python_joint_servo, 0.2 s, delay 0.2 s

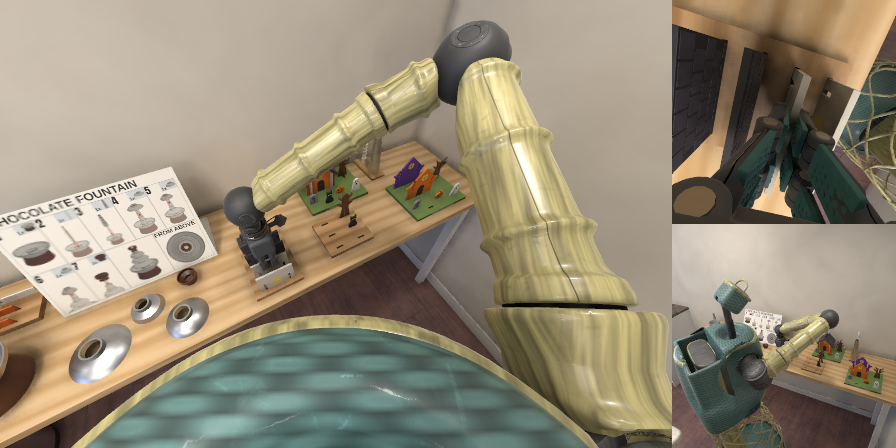R joints 108 4 64 117 96 61 169, 481 187 85, 0 0 -100, -88 -47 0, 5. Torso joints 674. Base. Head -1 51. Camera 127 -1 696, 62 -1 -78, -2 -100 0
arm.servo_j([1.890, 0.069, 1.122, 2.044, 1.684, 1.057, 2.948])
arm.gripper.move(0.005)
torso.move(0.674)
base.move(0.000, 0.000, 0.000)
head.move(-0.016, 0.895)

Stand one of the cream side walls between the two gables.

arm.servo_j([1.946, 0.175, 1.176, 2.068, 1.767, 1.121, 2.783])
arm.gripper.move(0.000)
torso.move(0.672)
